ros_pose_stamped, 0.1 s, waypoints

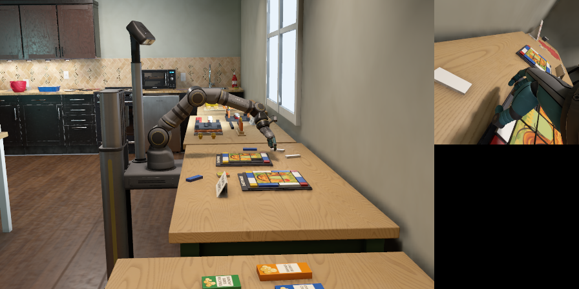R 604 -54 47, 22 2 -98, 10 -100 0, 33, tips 13 8 92, 13 71 93, 5 36 62. Base. Camera 259 -2117 476, 4 98 -19, 100 -4 -1
pose: {position: {x: 0.6043, y: -0.0536, z: 0.0473}, orientation: {x: -0.993, y: -0.049, z: -0.111, w: 0.006}}
gripper: {position: 0.0329}
thumb: {thumb_x: 0.0126, thumb_y: 0.0079, thumb_z: 0.0921}
index: {index_x: 0.0131, index_y: 0.0706, index_z: 0.0933}
middle: {middle_x: 0.0052, middle_y: 0.0361, middle_z: 0.0615}
base: {forward: 0.0000, left: 0.0000, turn_left: 0.000}

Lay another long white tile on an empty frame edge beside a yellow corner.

pose: {position: {x: 0.6654, y: -0.0352, z: 0.0441}, orientation: {x: -0.983, y: -0.094, z: -0.159, w: 0.016}}
gripper: {position: 0.0321}
thumb: {thumb_x: 0.0125, thumb_y: 0.0080, thumb_z: 0.0920}
index: {index_x: 0.0131, index_y: 0.0713, index_z: 0.0931}
middle: {middle_x: 0.0052, middle_y: 0.0363, middle_z: 0.0619}
base: {forward: -0.0003, left: 0.0004, turn_left: 0.000}
